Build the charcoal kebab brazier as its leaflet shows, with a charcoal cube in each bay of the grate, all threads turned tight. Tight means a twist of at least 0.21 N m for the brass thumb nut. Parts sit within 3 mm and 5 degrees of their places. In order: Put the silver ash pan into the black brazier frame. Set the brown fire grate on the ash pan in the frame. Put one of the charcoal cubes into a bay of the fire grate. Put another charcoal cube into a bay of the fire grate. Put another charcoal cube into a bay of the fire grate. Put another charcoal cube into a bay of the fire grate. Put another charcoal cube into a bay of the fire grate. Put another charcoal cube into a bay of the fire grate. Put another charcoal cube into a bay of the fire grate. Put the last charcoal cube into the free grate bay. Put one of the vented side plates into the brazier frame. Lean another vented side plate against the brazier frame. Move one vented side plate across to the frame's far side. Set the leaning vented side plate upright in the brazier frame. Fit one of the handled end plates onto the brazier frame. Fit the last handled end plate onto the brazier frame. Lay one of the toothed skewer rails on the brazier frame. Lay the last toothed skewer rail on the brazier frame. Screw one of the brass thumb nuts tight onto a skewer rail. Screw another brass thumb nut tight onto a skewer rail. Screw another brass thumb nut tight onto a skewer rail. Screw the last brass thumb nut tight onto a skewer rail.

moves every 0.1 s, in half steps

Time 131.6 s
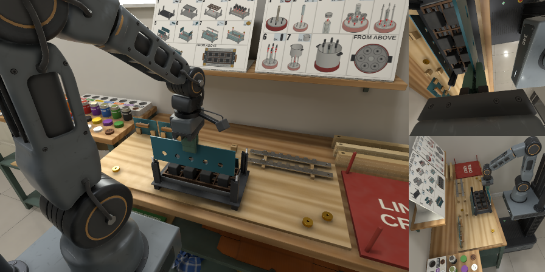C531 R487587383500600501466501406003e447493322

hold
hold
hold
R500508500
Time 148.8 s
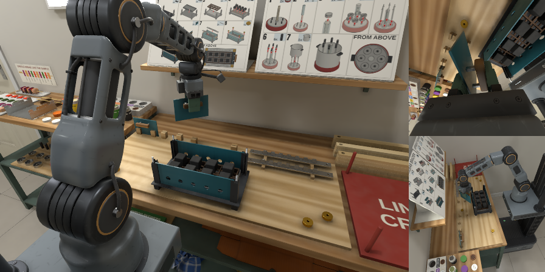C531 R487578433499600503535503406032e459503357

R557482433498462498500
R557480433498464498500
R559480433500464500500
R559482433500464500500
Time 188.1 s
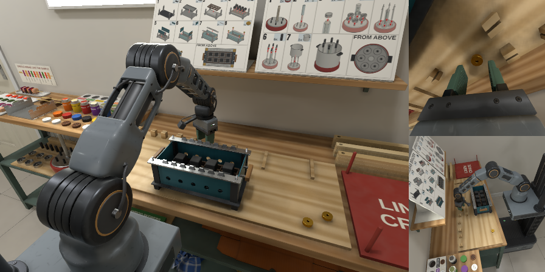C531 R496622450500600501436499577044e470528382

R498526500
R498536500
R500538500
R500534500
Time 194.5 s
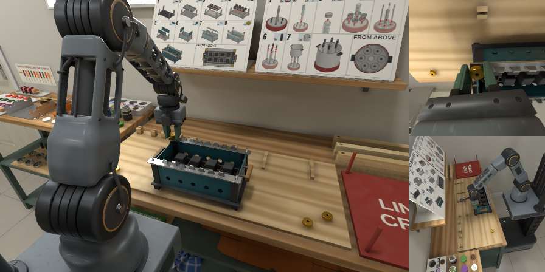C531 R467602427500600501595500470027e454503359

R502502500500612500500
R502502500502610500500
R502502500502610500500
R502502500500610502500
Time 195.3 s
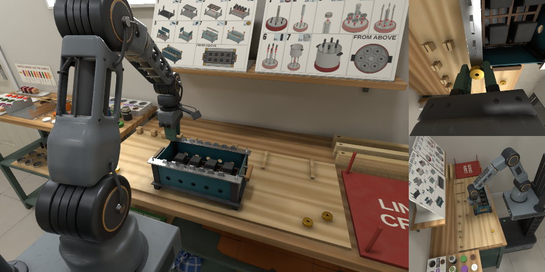C531 R467602427500600501466501406027e454503359

R500502498500610500500
R500502498500610500500
R500502498500610500500
R500502498500610500500
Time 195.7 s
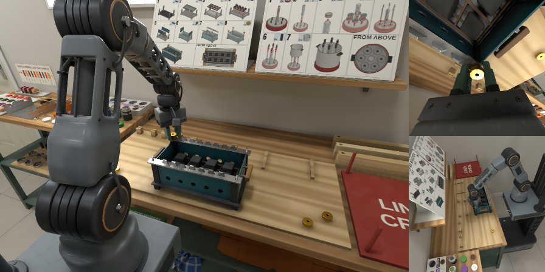C531 R467602427500600501408500460027e454503358

R500502498500602500500
R500502498500566500500
hold
R500502498500504500500
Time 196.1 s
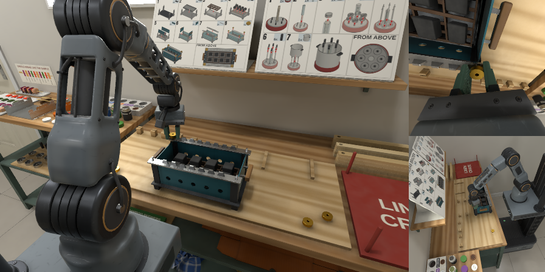C531 R467602427500600501400500498027e454503358

hold
hold
R500500500500500500500
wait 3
R500500500500498500510
R500502498500494500507
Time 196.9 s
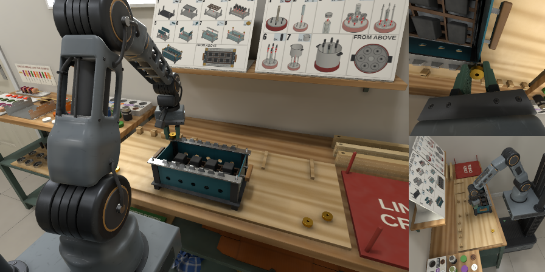C531 R467602427500600501400500498027e454503358

R500502498500486500500
R500502498500474500500
R500502500500440500500
R500500502500408500500
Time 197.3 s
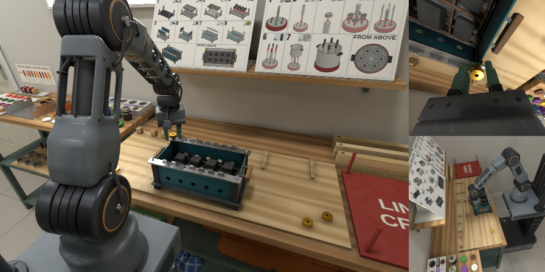C531 R467602427500600502406500466034e454503358

R500498502500392500500
R500498500500388500500
R500498500500388498500
R500498502500388498500
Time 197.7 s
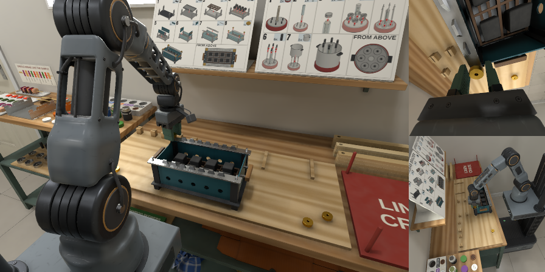C531 R467602427500600501461501408034e454503358

R500500502500388500500
R500500500500388500500
R502500500500388500500
R500500500500388498500
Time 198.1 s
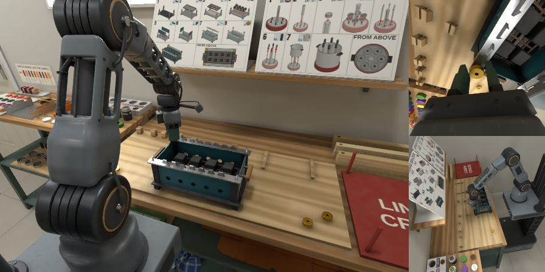C531 R467602427500600502540502409034e454503358

R500500500500388498500
R500500500500388500500
R500500500498388500500
R500500500500388498500
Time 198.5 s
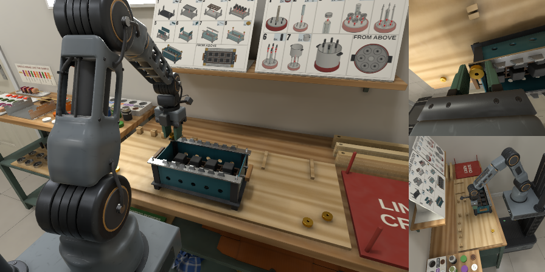C531 R467602427500600501595500468034e454503358

R500500500500388500500
R500500500500388500500
R500500500500388500500
R500500500500388498500
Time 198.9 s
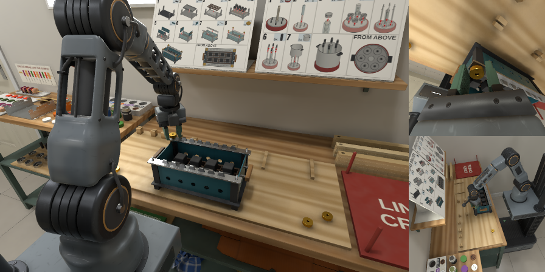C531 R467602427500600502588500548034e454503358

R500498500500388498500
R500500500500388500500
R500500500500388500500
R500500500500388500500
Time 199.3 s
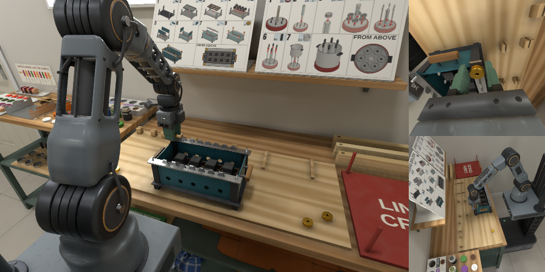C531 R467602427500600502535499594034e454503358

R500500500500386498500
R500500500500388498500
R500500500500388500500
R500500500500396500500
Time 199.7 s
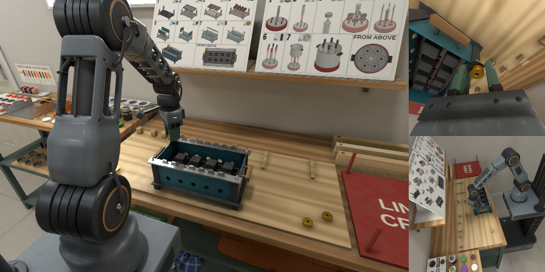C531 R467602427500600501454499589034e454503358

R502500500500434500500
R500500500500476500500
R500500500500496500500
hold
R500500500500500500482
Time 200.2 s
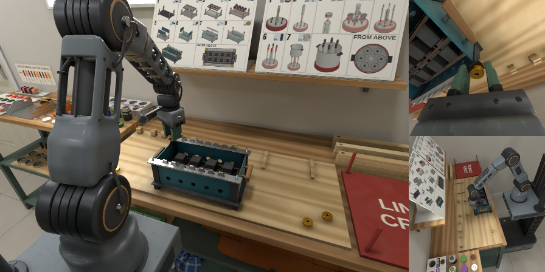C531 R467602427500600501430499572034e454503358

R500500500500502500500
R500500500500504500500
R500500500500512500500
R500500500500526500500
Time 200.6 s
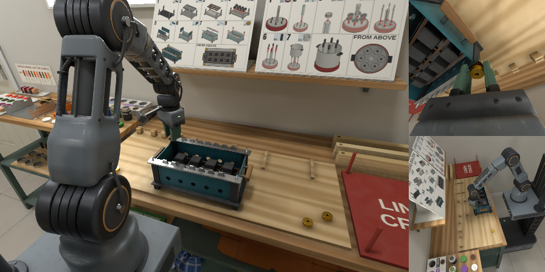C531 R467602427500600501435499576027e454503358

R500500500500560500500
R500500500500592500500
R500500500500608500500
R500500500500612500500
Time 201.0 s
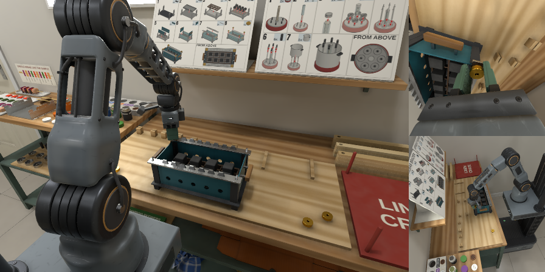C531 R467602427500600501496499600027e454503358

R500500500500612502500
R500500500500614502500
R500500500500612500500
R500500500500612500500
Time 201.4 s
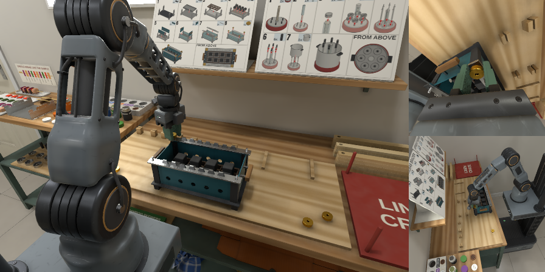C531 R467602427500600501570499571027e454503359

R500500500500612500500
R500500500500614500500
R500500500500612500500
R500500500500612500500
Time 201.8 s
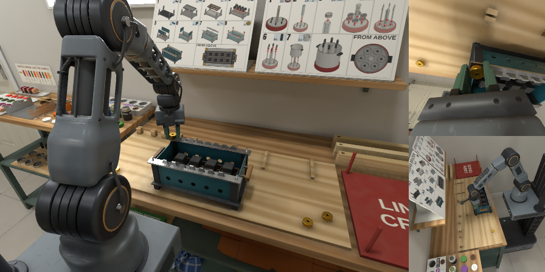C531 R467602427500600501600500496027e454503359

R500500500502612500500
R500500500502612500500
R500500500500612502500
R500500500500612502500
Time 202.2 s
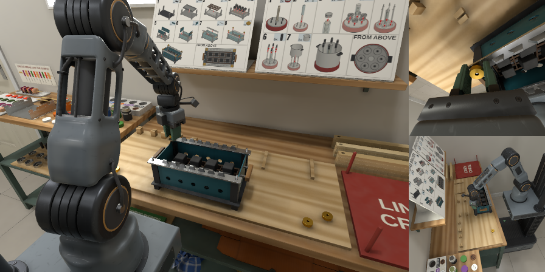C531 R467602427500600501565501424027e454503359

R500500500500612502500
R500500500502612500500
R500500500502614500500
R500500500500614500500
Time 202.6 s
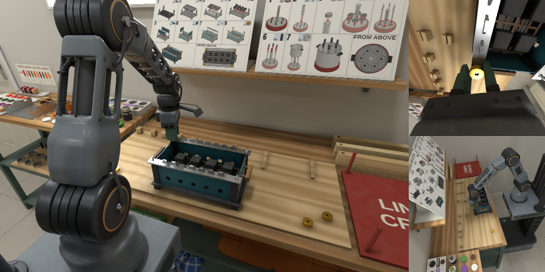C531 R467602427500600501498501400027e454503359

R500500500500612502500
R500500500502612500500
R500500500502612500500
R500500500500612500500
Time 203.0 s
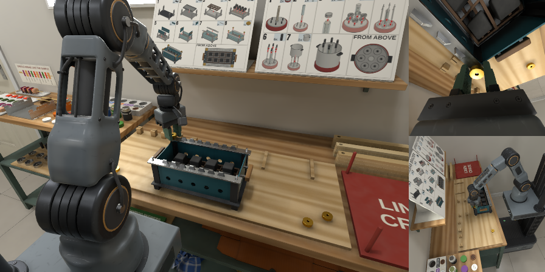C531 R467602427500600501425501434027e454503359

R500500500500612500500
R500500500500604500500
R500500500500566500500
R500500500500524500500
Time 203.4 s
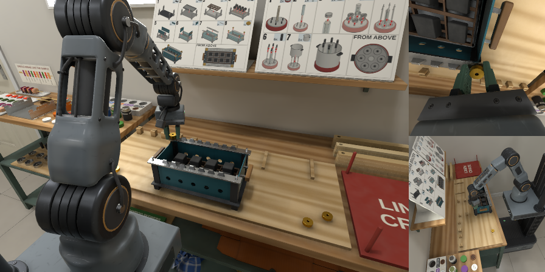C531 R467602427500600501400500496027e454503359

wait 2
R500500500500500500510
R500500500500496500507
R500500500500488500500
R500500500500474500500
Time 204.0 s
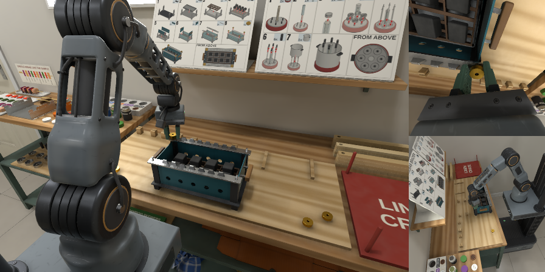C531 R467602427500600501400500494029e454503359

R500500500500442500500
R500500500500408500500
R500500500500390500500
R500500500500388500500
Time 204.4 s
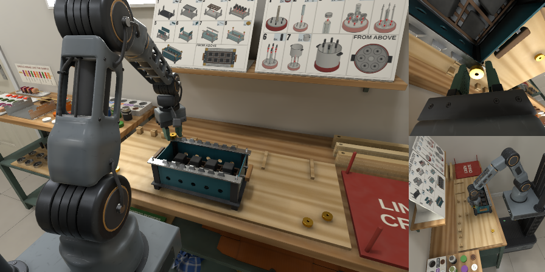C531 R467602427500600501420501440034e454503359

R500500500500388500500
R500500500500388500500
R500500500500388500500
R500498500500388500500
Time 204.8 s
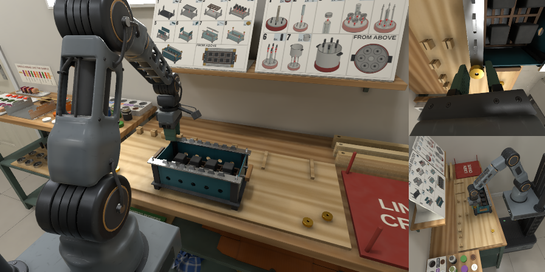C531 R467602427500600501490501400034e454503359

R500498500500388500500
R502500500500388500500
R502500500500388500500
R500500500500390498500
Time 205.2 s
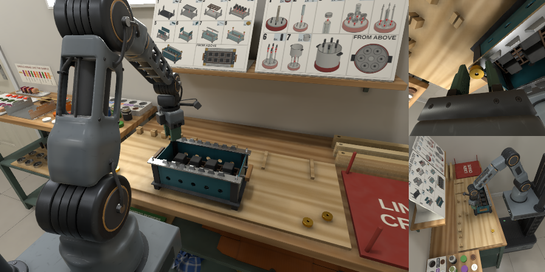C531 R467602427500600501566501425034e454503358

R500500500500388498500
R500500500500388500500
R500500500500388500500
R500500500500388500500
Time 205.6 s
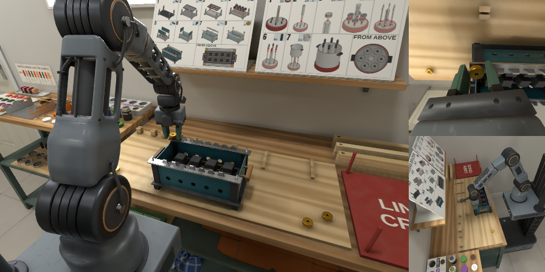C531 R467602427500600502600500497034e454503358

R500500500500388498500
R500500500500388498500
R500500500500386500500
R500500500500388500500
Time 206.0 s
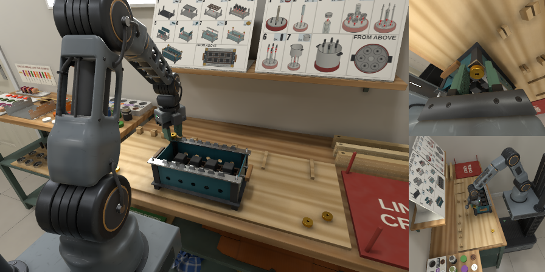C531 R467602427500600502570499572034e454503358

R500500500500388500500
R500500500500388498500
R500500500500388498500
R500500500500388500500
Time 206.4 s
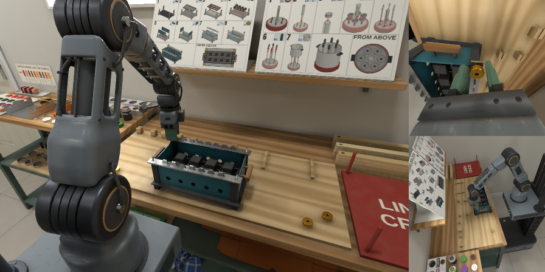C531 R467602427500600502494498600034e454503358

R500500500500388500500
R500500500500396500500
R500500500500434500500
R500500500500476500500
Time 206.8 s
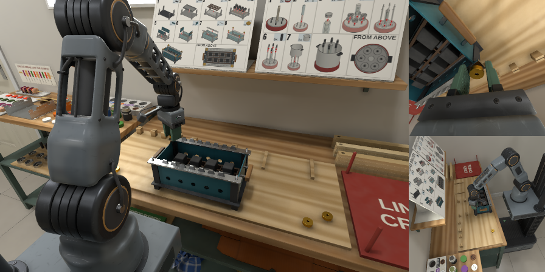C531 R467602427499600501432499573034e454503359

hold
hold
R500500500500502500482
R500500500500504500500
R500500500500512500500
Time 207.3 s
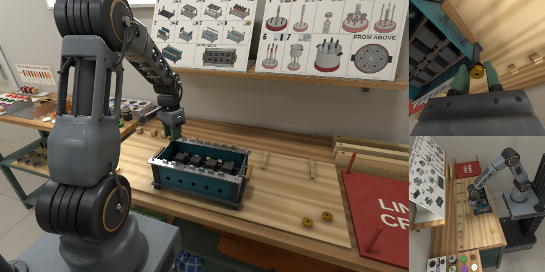C531 R467602427500600501432499573030e454503359

R500500500500526500500
R500500500500558500500
R500500500500592500500
R500500500500608500500
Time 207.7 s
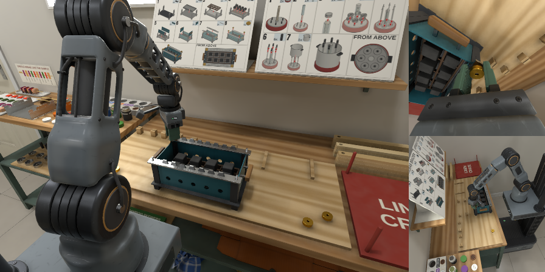C531 R467602427500600501467499594027e454503359

R500500500500612500500
R500500500500612500500
R500500500500614500500
R500500500500612502500
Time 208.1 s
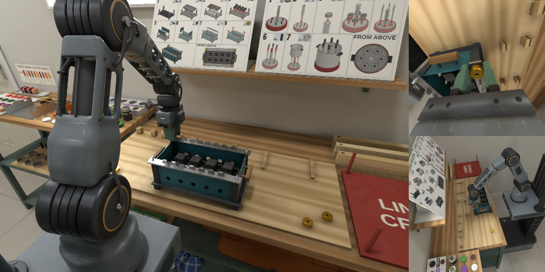C531 R467602427500600501547499588027e454503359

R500500500500612502500
R500500500500612500500
R500500500500612500500
R500500500500614500500
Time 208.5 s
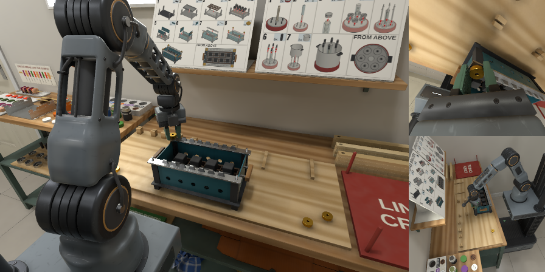C531 R467602427500600501597500526027e454503359

R500500500500612500500
R500500500500612500500
R500500500500612502500
R500500500502612502500
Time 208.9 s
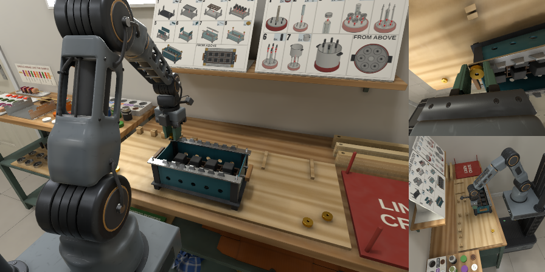C531 R467602427500600501584500446027e454503359

R500500500502612500500
R500500500500612500500
R500500500500612502500
R500500500500612502500
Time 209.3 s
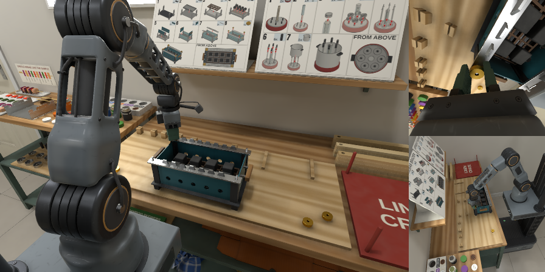C531 R467602427500600501518501402027e454503359

R500500500500612500500
R500500500500612500500
R500500500500612500500
R500500500500612500500
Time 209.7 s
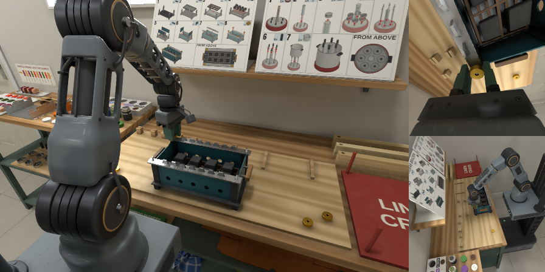C531 R467602427500600501440501420027e454503359

R500500500502614500500
R500500500502614500500
R500500500500604500500
R500500500500566500500
